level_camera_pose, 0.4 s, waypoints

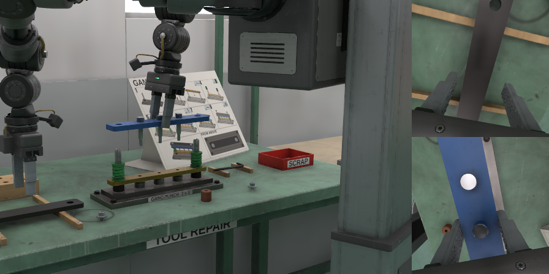R -113 248 1492, -14 99 -10, -60 0 80, 46. L -387 352 1265, 0 100 -1, 59 -1 -81, 63. Base. Camera 1293, 0 19 98, 100 -1 0
R472562623486599490440500580046 L403588566500600499559499419063 B500500500

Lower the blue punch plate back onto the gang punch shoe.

R471569622486598490440500580036 L401590564499600499559500419063
